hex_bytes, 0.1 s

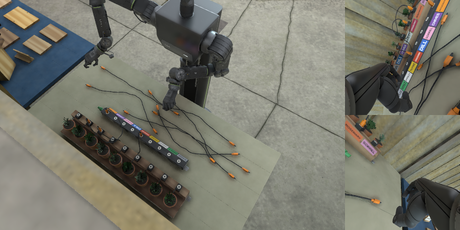R -505 1177 1024, -33 95 -2, -75 -27 -61, 14, tips 14 21 90, 14 58 92, 5 37 62, -8 34 56, -18 33 50. L -9 1196 731, 21 89 -39, 66 16 73, 15, tips 14 -20 90, 14 -59 91, 5 -36 62, -8 -34 55, -18 -33 50. Base. Camera 1314, 0 87 50, 100 0 0

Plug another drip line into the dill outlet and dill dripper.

7BB74B87083574C77CD0980080080080080080080080080080080080080080080082386985E7EB789875D05800800800800800800800800800800800800800800800800800800
